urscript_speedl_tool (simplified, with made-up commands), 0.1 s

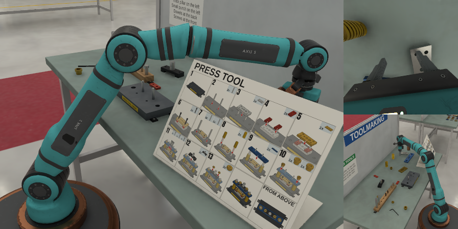R 425 509 919, 0 100 0, 81 0 -59, 80. Base. Camera 1418, 1 48 88, 100 -3 0

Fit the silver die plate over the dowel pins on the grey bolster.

speedl(in_tool([0.000, -0.001, -0.032, 0.00, 0.00, 0.00]), a=5)
rq_move(147)
set_base([0.000, 0.000, 0.00])
